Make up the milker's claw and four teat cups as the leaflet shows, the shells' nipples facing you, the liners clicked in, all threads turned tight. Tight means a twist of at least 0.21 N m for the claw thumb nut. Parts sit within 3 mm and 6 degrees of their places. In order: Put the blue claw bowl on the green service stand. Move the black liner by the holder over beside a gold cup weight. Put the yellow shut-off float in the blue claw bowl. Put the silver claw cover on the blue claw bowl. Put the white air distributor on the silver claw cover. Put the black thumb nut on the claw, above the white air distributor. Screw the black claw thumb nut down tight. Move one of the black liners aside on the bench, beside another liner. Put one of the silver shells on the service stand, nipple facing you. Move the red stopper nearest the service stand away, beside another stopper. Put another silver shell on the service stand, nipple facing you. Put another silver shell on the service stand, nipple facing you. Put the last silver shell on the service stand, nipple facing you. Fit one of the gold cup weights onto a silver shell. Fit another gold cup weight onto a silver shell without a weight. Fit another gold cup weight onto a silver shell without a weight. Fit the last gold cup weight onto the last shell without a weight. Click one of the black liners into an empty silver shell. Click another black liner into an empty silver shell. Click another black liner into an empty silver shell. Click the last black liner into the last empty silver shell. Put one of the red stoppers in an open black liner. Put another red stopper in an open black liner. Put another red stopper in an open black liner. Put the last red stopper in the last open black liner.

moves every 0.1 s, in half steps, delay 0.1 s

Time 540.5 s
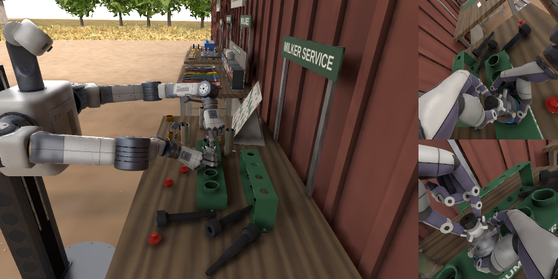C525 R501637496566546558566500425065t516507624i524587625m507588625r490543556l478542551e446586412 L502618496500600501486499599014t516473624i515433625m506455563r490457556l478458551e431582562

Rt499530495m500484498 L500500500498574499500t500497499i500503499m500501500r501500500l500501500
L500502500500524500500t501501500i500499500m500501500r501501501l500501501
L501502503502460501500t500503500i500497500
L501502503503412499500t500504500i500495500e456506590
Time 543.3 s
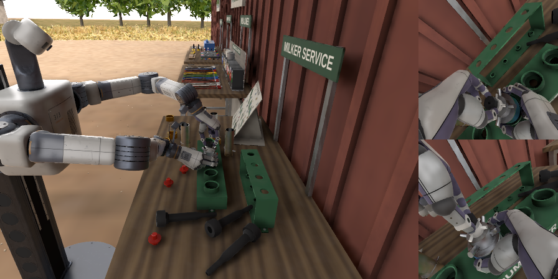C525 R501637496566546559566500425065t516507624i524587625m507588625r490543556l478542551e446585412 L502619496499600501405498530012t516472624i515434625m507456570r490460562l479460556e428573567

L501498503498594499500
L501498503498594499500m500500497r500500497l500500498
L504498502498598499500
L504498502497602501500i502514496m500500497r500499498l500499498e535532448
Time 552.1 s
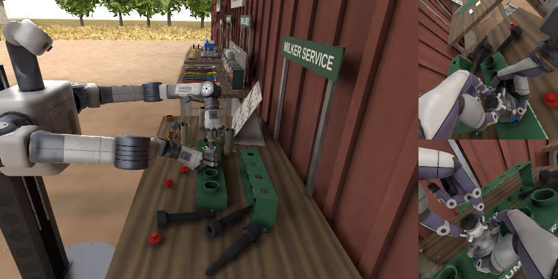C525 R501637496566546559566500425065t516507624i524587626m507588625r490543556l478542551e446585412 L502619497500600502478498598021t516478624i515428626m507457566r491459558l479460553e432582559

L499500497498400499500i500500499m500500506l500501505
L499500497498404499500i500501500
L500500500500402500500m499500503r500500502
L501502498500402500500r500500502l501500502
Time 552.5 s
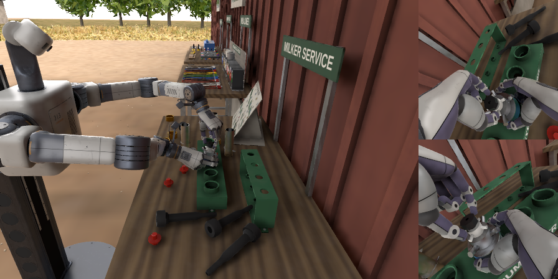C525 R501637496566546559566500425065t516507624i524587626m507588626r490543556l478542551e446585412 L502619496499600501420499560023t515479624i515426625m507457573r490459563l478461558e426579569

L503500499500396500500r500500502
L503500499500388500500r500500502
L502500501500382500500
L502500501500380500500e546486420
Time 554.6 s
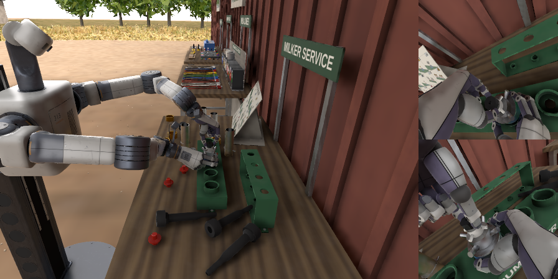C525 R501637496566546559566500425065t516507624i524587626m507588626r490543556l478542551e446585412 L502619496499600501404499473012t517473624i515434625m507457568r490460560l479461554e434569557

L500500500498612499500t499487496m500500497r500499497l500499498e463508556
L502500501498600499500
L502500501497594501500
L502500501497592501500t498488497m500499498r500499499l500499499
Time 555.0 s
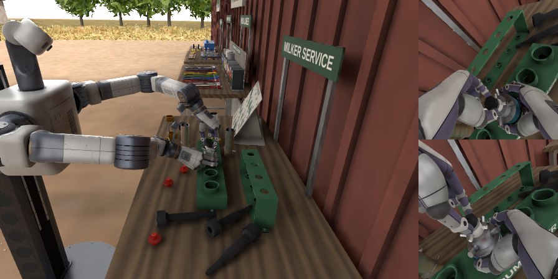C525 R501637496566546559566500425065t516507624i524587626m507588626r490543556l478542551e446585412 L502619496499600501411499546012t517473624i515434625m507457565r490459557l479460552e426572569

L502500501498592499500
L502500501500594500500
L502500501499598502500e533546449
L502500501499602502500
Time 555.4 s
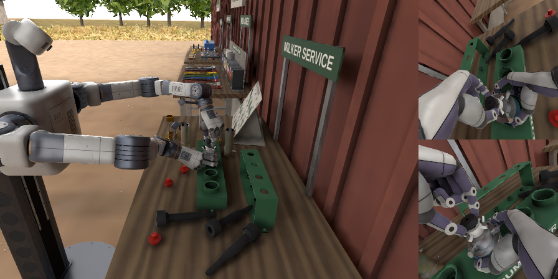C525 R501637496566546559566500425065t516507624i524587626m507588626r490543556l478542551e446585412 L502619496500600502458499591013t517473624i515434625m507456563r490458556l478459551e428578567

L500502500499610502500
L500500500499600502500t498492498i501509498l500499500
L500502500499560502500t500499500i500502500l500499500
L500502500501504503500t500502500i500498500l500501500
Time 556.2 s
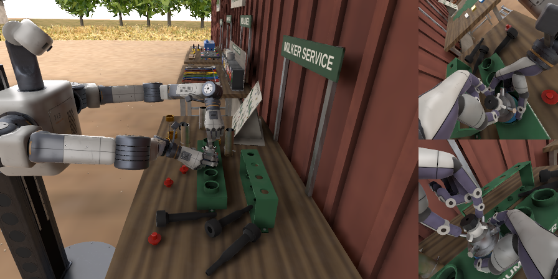C525 R501637496566546559566500425065t516507624i524587626m507588626r490543556l478542551e446585412 L502619497500600502484498599020t516477624i515429626m507456564r490458557l478460552e433582558

L501500498498398499500i500499500m500500506r500501505l501501505e464478554
L501498498498404499500m500500505
L501500498497404501500m500500504r500500502l500500504
L499502497497400501500m500500503r500500502l500500502
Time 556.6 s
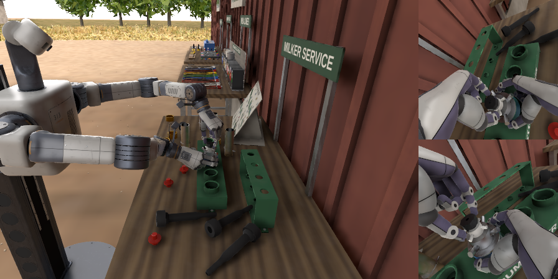C525 R501637496566546559566500425065t516507624i524587626m507588626r490543556l478542551e446585412 L502619496500600502424499565023t516479624i515427626m507457572r490460562l479461557e426579569

L500502500500398500500r500500502l500500502
L503500499500390500500r500500502
L503498499500384500500r500500502
L503500499500380500500
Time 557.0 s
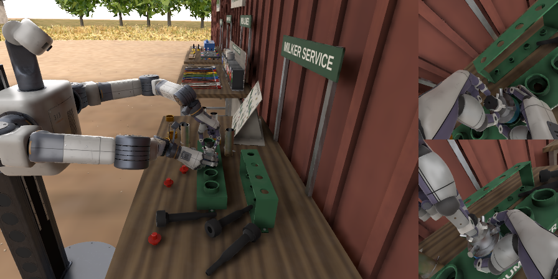C525 R501637496566546559566500425065t516507624i524587626m507588626r490543556l478542551e446585412 L502619496499600500400499498023t516480624i515427626m507456574r490460565l478461559e428575566

L502502501502378501500t500495500i500506500e550494406
Rt500530495i498484499e500506500 L502502501502378501500
L500502500502388501500i500506500e537478402
L498502499501430503500t499501500i500506500
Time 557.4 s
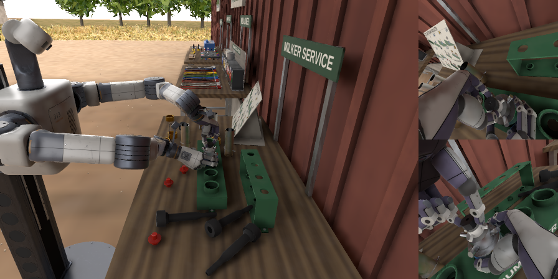C525 R501637496566546559566500425065t516507624i524587626m507588626r490543556l478542551e446585412 L502619496500600499434499425017t516476624i515432626m507456574r490460566l478461559e438575549

L500494500i500506500e510470469
L499500502501494503500t499500500i500502499
L500500500t501493499i501507498m500500499r500500499l501500499
Lt501487497i502511496m500500497r500500497l501500497
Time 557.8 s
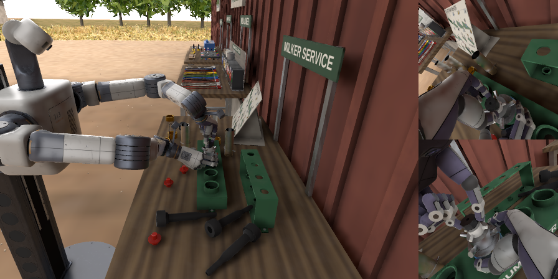C525 R501637496566546559566500425065t516507624i524587626m507588626r490543556l478542551e446585412 L502619496500600499452499412016t515476624i515435626m507456574r490460566l478461559e440570541

Lt501485497i502514496
Lt501487497m500500497r500500497
L500500500500520500500t502479494i504522492m500500497r500500497l500500498
L500500500500548500500t503474491i505528488m500500497l500500498
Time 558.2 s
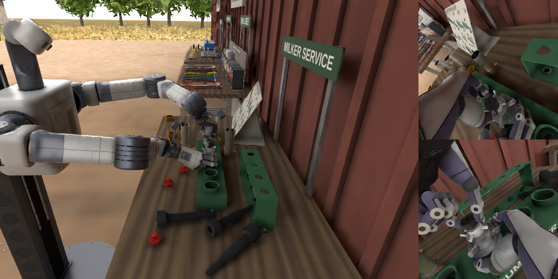C525 R501637496566546559566500425065t516507624i524587626m507588626r490543556l478542551e446585412 L502619496499600500451499413012t515473624i515435625m507456571r491460563l479461557e440570541

L500500500500568500500t503474491m500500497r500500497l501499498
L500500500500576500500t503472490i504529487m500500497r500500497l501499498e471492566
L500500500498576499500m500500497l500499498
L500500500498574499500m500500497r499499498l500500498
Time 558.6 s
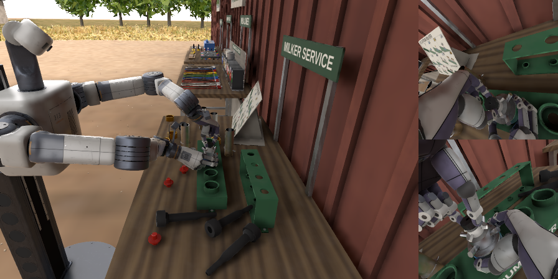C525 R501637496567546559566500425065t516507624i524587626m507588626r490543556l478542551e446585412 L502619496499600500417500444011t515473624i516436625m507456567r491460559l479460554e437569551

L500500500500576500500
L500500500500578500500m500499498r499499498l500499498
L500500500499576502500e472510546
L500500500499574502500
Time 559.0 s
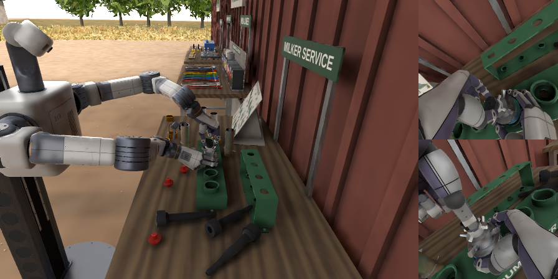C525 R501637496566546559566500425065t516507624i524587626m507588626r490543556l478542551e446586412 L502619496499600501400499494012t516472624i515436625m507456564r490459557l479459552e431571562

L500500500498576499500r500498499
L499500502498576499500
Re500504500 L499500502497576501500e488512516
L502500501499576502500
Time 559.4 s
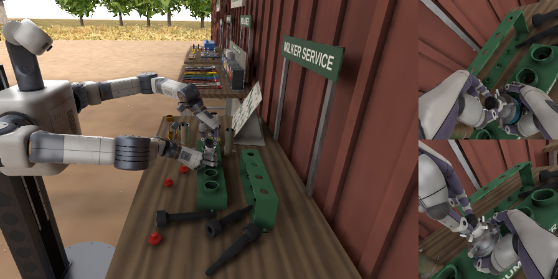C525 R501637496566546559566500425065t516507624i524587626m507588626r490543556l478542551e446585412 L502619496500600501411499546012t516472624i515436625m507455563r490458556l478459551e426574569

L502500501499576502500
L499500502499576502500
L499500502500576500500
L501500503500576500500
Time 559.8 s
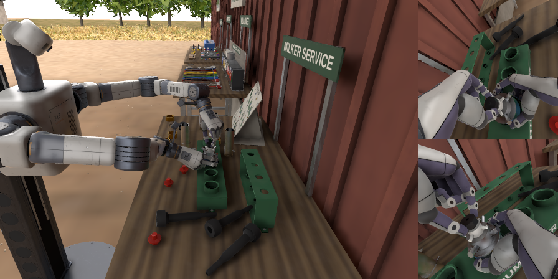C525 R501637496566546559566500425065t516507624i524587626m507588626r490543556l478542551e446586412 L502619496500600501446499584012t516472624i515436625m507455563r490458556l478459551e427577568

L501500503499578502500
L501500503499576502500e535502444
L499500502499576502500
L499500502502576501500
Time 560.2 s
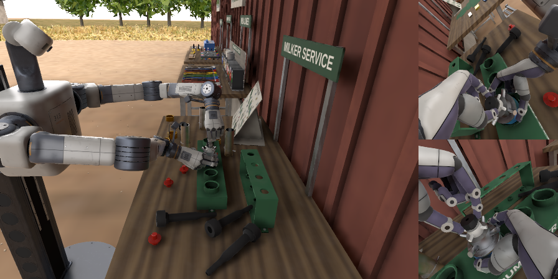C525 R501637496566546559566500425065t516507624i524587626m507588626r490543556l478542551e446586412 L502619496501600501496499600012t516472624i515436625m507455563r490458556l478459551e433580560

L500500500501558503500
L500500500499530502500
hold
hold
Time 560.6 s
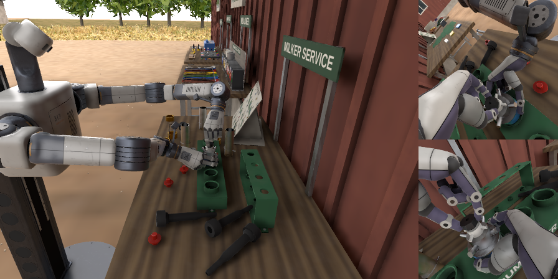C525 R501637496566546559566500425065t516507624i524587626m507588626r490543556l478542551e446586412 L502619496501600500529500596012t516472624i515436625m507455563r490458556l478459551e438580548

L502500501502500501500
hold
Lt501473490i505530487m500500499r500499500
Lt500480494i503522492
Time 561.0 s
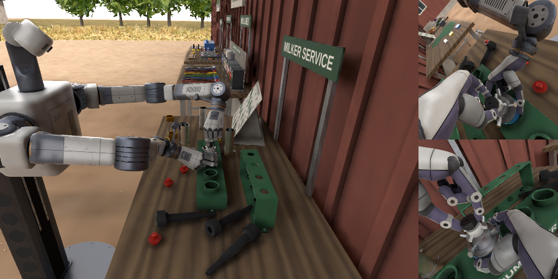C525 R501637496566546559566500425065t516507624i524587626m507588626r490543556l478542551e446586412 L502619496500600501529499596012t516472624i515436625m507455563r490458556l478459551e438580548

Lt500494499i500507499m499500500r500500499
L501502503500490500500t501501500i500499500m500500501r500501500
L502502501500456500500t501503500i500497500
L501502503500418500500t501505500i500495500e460502585
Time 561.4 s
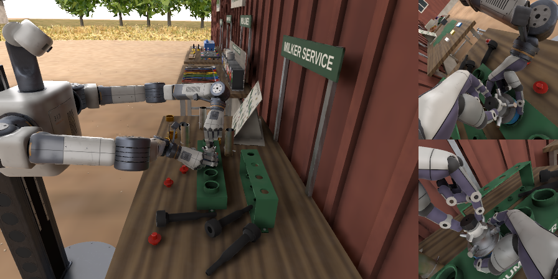C525 R501637496566546559566500425065t516507624i524587626m507588626r490543556l478542551e446586412 L502619496500600501524499597014t515474624i515434626m507455563r490458556l478459551e438580548

L499502502500398500500t500507500i500493500m500501505r500501504l500501503
L499500502498396499500t500505500i500493499m500502507
L499500497498400499500t500502500i500496499m499501507r500501507l501502506
L501500498498404499500i500499500m499500506r500501505l500500504
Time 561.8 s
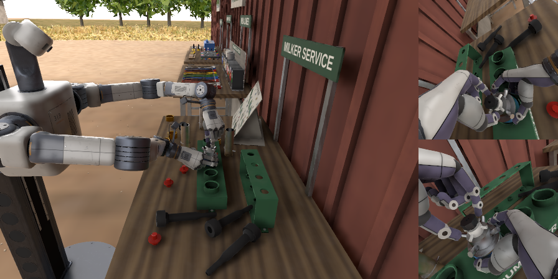C525 R501637496566546559566500425065t516507624i524587626m507588626r490543556l478542551e446586412 L502619497500600501457499590023t515480624i515426625m507457569r490459559l478460554e430579564

L501500498498408499500t500499500i500501500r500501504l500500502e484460521
L501502498500408500500r500500502l500500502e495480506
L501500498500406500500m500500501r500500502
L501500498500400500500
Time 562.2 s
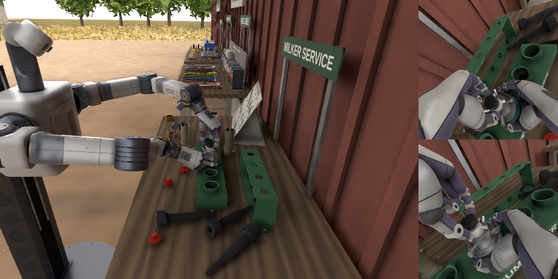C525 R501637496566546559566500425065t516507624i524587626m507588626r490543556l478542551e446586412 L502619496499600501411499546023t515479624i515426625m506457573r490460564l478460557e426574570

L503500499500394500500l500500501
L503500499500392500500l500500501
L502500501500394500500t500496500i500504500
L502500501500394500500
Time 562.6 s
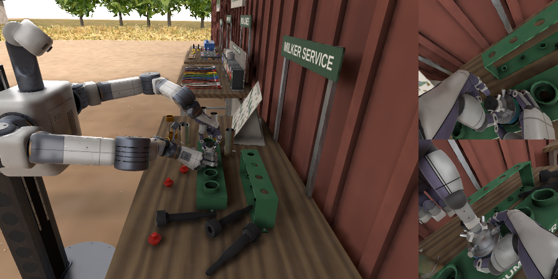C525 R501637496566546559566500425065t516507624i524587626m507588626r490543556l478542551e446586412 L502619496499600500403499476022t515479624i515426625m506457574r490460566l478461559e431572562

L500500500502414501500t500496500e536496428
L500500500502454501500t500496500i500504500
L500500500
Lt500501500i500503500
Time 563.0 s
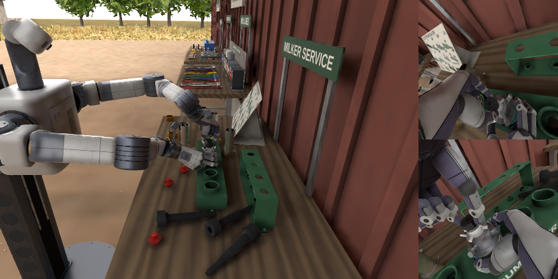C525 R501637496566546559566500425065t516507624i524587626m507588626r490543556l478542551e446585412 L502619496500600499425500434016t515475624i515431625m506457574r490460566l478461559e437571550

Li500504500
hold
Li500504500
L500500500499504502500t500493499i500505499
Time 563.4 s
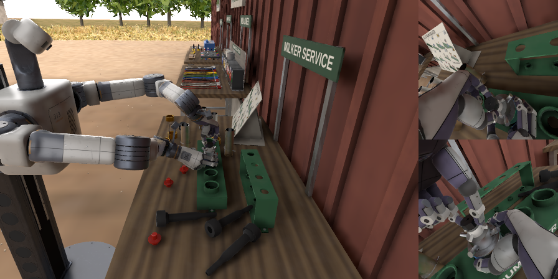C525 R501637496566546559566500425065t516507624i524587626m507588626r490543556l478542551e446585412 L502619496500600500425500434016t515476624i516434625m506457574r490460566l478461559e437571550

L500500500499528502500t501483496i502515495m500500498r500500498l501500498
L500502500500556500500t501482496i502516495m500500497r500500497
L500500500500570500500t501485496i502515495m500500497l501499497
L500500500500574500500t500484496i502516495m500500497r500500497e469502556
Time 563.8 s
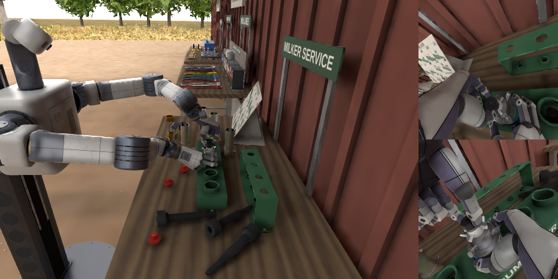C525 R501637496566546559566500425065t516507624i524587626m507588626r490543556l478542551e446585412 L502619496499600500411499455012t516473624i515435625m506457571r490460563l479461557e435572554

L500500500500574500500t500481494i503519493m500500497r500500497l500500498
L500500500498574499500t500478493i504522492m500500497l500500498
L500500500498574499500t500476492i504525491m500500497r500500497l500500498
Re500500500 L502500501498574499500t501473490i505527489m500500497l500499498e476506533
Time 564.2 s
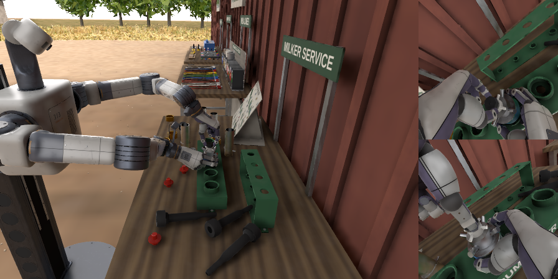C525 R501637496566546559566500425065t516507624i524587626m507588626r490543556l478542551e446585412 L502619496499600500400499505011t517472624i515435625m506457568r490460560l479460555e430573564

L502500501500574500500i505528488m500500497r500499497l500499498
L502500501500574500500m500500497l500499498
L502500501500574500500t500473490m500499498l500499498
L500500500500574500500r499499499
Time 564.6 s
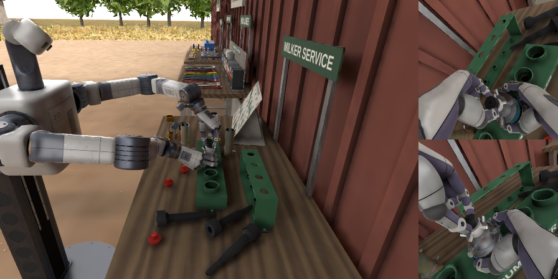C525 R501637496567546558566500425065t516507624i524587626m507588626r490543556l478542551e446585412 L502619496499600501415499553011t517472624i518435625m506457564r491459557l478459552e426575569

L500500500500574500500
L500500500500574500500
L500500500500574500500m500499499r500499499
L500500500500576500500e526512459
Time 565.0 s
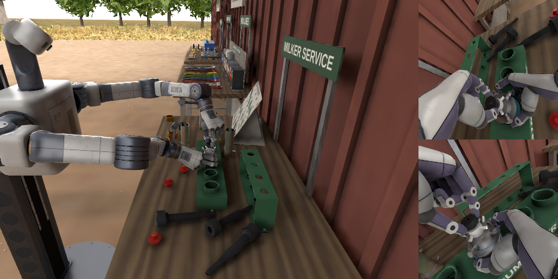C525 R501637496567546558566500425065t516507624i524587626m507588625r490543556l478542551e446585412 L502619496500600501452499588011t517472624i518435625m506456563r490458557l478458551e428579567

L500500500500576500500
L500500500500574500500
L497500501500576500500
L497500501500572500500
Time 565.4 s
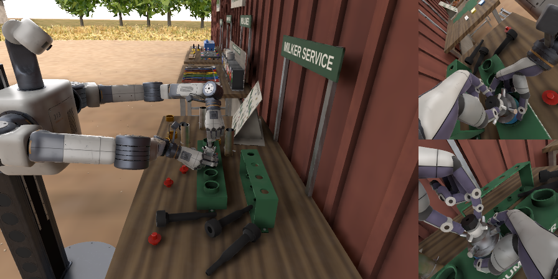C525 R501637496567546558566500425065t516507624i524587626m507588625r490543556l478542551e446585412 L502619496500600501501499600011t520471624i518435625m506455563r490458556l478458551e434581558

L497500501500548500500e523486451
hold
L498500504
R500504500499498502500 Lt494473490r500499500
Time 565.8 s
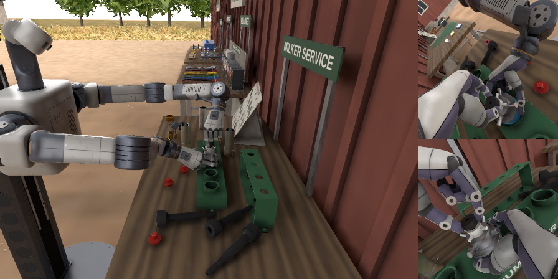C525 R501637495567546558566500425065t516507624i524587626m507587625r490543556l478542551e446585413 L502619496500600500528500596011t522472624i517435625m506455563r490458556l478458551e438580548

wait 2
Lt496486496i501515495
L499502502502494501500t501500500i500501500r500501500
L499504502503458499500t500502500i500498500
L501504503503418499500t500504500i501496500
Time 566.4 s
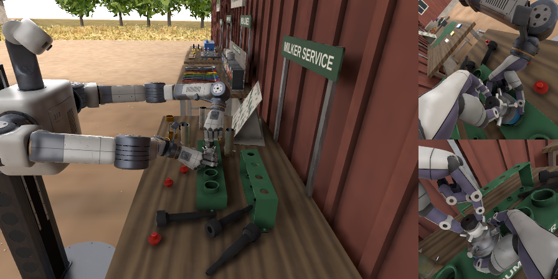C525 R501637496567547558566500425065t516507624i524587626m507587625r490543556l478542551e446585413 L502619496500600500527500596012t522472624i516435625m506455563r490457556l478458551e438580548

L500502504500396500500t498507500i501493500m500501503r500501502l500501501
L499500502498392499500t496506500i500493500m500501506r500501504l500500503e450488583
L500500500498396499500t495504500i498496500l500501503
L499500497499404497500t496501500i498499500m500500506r500501506l501502506
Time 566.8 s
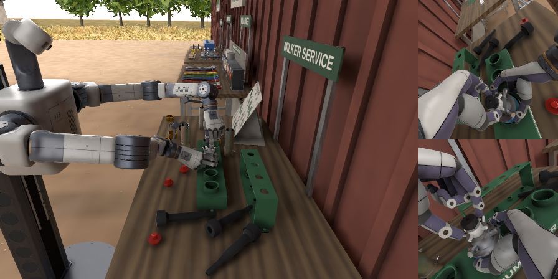C525 R501637496566547558566500425065t516507624i524587626m507587625r490543556l478542551e446585412 L502619496499600502464498593022t520479624i517428625m506456565r490459558l478459552e430580564

L500502500498406499500t497500500m500500506
Re501500498 L501500498498406499500m500501505r500501504l500500503e496500505
L501500498500406500500t499495500i500505500r500500503l500500502e508520488
L501502498500398500500
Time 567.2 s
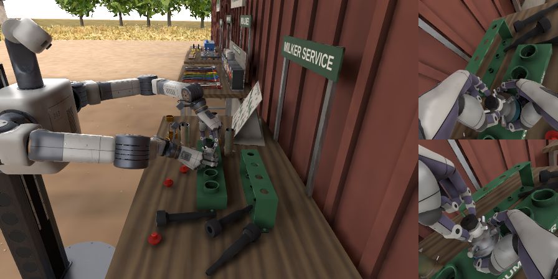C525 R501637495566547558566500425065t516507624i524587626m507588625r490543556l478542551e446585412 L502619496499600501414499552023t516480624i515426625m506456573r490460564l479461558e426577570

Rt498531495i499485499 L503498499500402500500i500505500
L502498501500436500500t500496500i500505500
L502498501500474500500i500505500
Lt500496500i500505500
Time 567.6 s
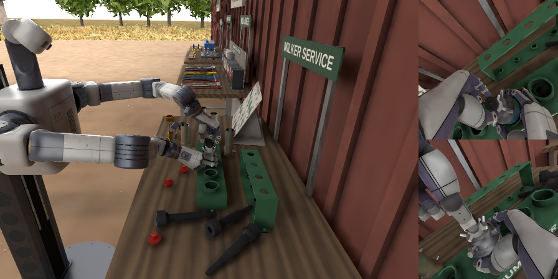C525 R501637495566547559566500425065t516507624i524587626m507587625r490543556l478542551e446585413 L502619496499600500400499494015t515475624i515432625m506457574r490460566l479461559e430578564

Lt500499500i500502500
Lt501488497i502512496m500500499r500500498l500500499
L500502500t502477492i503523491m500500497r500500497l500500497
Lt503470489i505528488l501500497
Lt503472489m500500497r500500497
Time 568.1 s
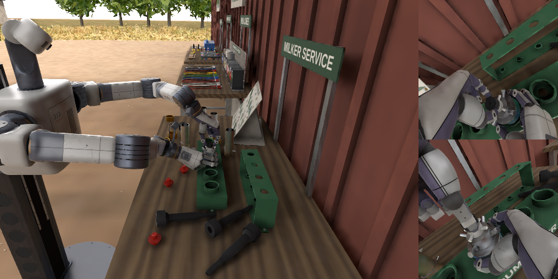C525 R501637496566547559566500425065t516507624i524587625m507588625r490543556l478542551e446585412 L502619496499600500400499491012t515473624i516436625m506457573r490460564l478461558e430578563

L500500500500502500500t503471489m500500497r500500497l501499498
L500500500500516500500m500500497l500499498
L502500501500530500500i505528488m500500497r500500497l500500498
L501500503500538500500m500500497l500500498
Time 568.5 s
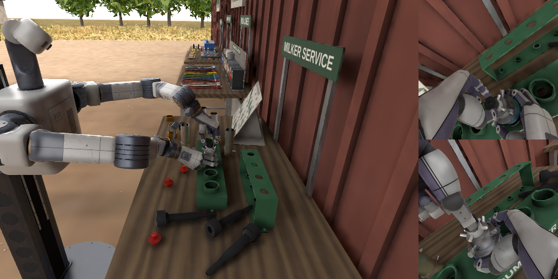C525 R501637496566547559566500425065t516507624i524587625m507588625r490543556l478542551e446584412 L502619496499600500400499496011t515472624i515436625m506457569r491460561l479460555e430578564

L500500500500540500500m500500497r500499497l500499498
L501500498500540500500e487496518
L500500496500538500500t496472490m500499497l500499498
L500500496500530500500r499499498
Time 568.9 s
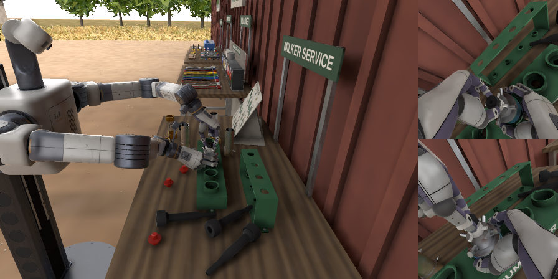C525 R501637495567547558566500425065t516507624i524587625m507588625r490543556l478542551e446585412 L502619497500600501402499522011t522472624i518435625m506457565r491459558l479459553e427579568

L499500497499522502500
L499500497499516502500t493473490m500499499r499499499
L499500497500514500500
L497500496498516499500t492473489r500498499
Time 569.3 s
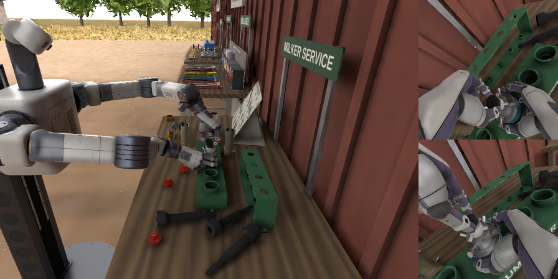C525 R501637495567547558566500425065t516507624i524587625m507588625r490543556l478542551e446585412 L502619497499600501407499537011t523471624i518435625m506455563r490458556l478459551e426579569

L497500496497516501500
L499500497499516502500
L499500497500516500500
L497500496500516500500t491473490
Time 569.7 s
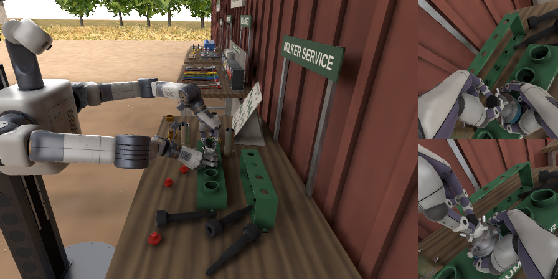C525 R501637495567547558566500425065t516507624i524587625m507588625r490543556l478542551e446585413 L502619497500600500411500545011t523471624i518435625m506455563r490457556l478459551e426579569

L497500496500516500500
R500500500500500500500 L500500500500496500500
Lt490473489
hold
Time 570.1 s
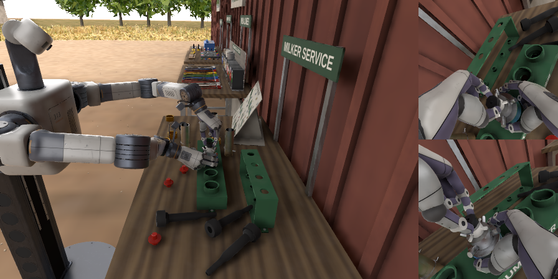C525 R501637495567547558565500424065t516507624i524587625m507588625r490543556l478542551e446585413 L502619497500600500413500550011t522472624i518435625m506455563r490457556l478459551e426580570

hold
L500500500
Lt494482494i501520493
Lt499496499i500505499
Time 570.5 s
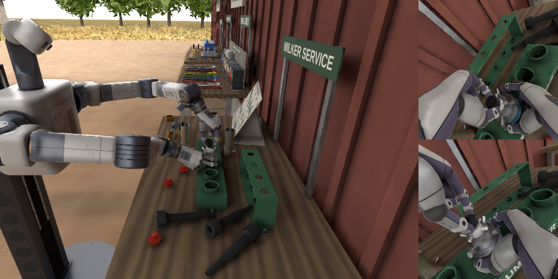C525 R501636495567547557565500424065t516507624i524587625m507588625r490543556l478542551e446585413 L502619497500600500412500547012t521472624i518435625m506455563r490457556l478459551e426580570

Lt500501500i500498500
Lt500503500i501496500
L500500500500502500500t498507500i501494500m500500501r500501501l500500501
Lt495508500i499493500m500501505r500502504l500500503
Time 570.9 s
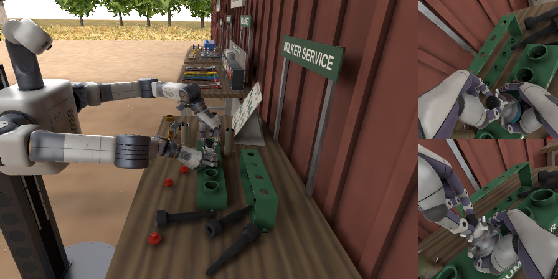C525 R501636495567547558565500424065t515507624i524587625m507588625r490543556l478542551e446585413 L502619497500600500412500548015t522474624i518432626m506455563r490457556l478459551e426580570

Lt495505500i498496500m500502507r500501503l500501503
Li497498500m500502508r500502506l501502505
Lt497500500i498500500m500500506r500501504l500501503
Lm500500504r500500504l500500503
